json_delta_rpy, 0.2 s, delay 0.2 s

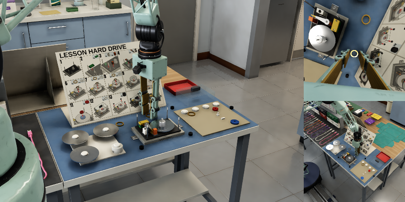R 824 274 19, 0 0 -100, 14 99 0, 40. Base. Camera -110 -517 665, 69 57 -44, 64 -77 0

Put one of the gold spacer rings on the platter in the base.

{"arm": {"grip": 0.11}}
